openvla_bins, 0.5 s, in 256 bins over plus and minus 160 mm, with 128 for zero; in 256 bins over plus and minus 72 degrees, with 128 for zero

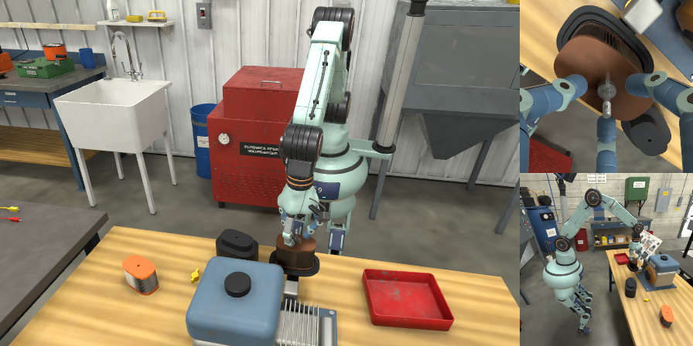R 89 152 805, 0 86 52, -100 1 -2, 38, tips 0 -27 147, 24 13 147, -23 14 147. Base. Camera 740, 1 -86 -51

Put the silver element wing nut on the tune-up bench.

124 125 134 128 131 130 35 128 134 128 124 125 128 133 125 128 128 128 128
